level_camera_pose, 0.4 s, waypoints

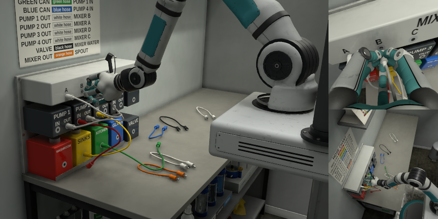R -252 343 1316, -77 36 53, 51 85 15, 12, tips 0 -12 146, 12 -4 147, 9 12 146, -10 12 146, -12 -4 145. Base. Camera 641, 1 29 96, 100 -3 0
R437586579423536553551585515012t500500500i500500500m500500500r500500500l500500500 B500500500

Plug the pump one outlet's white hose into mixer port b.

R435585580423536553551585515000t501519488i468508474m481475477r521481481l526510479
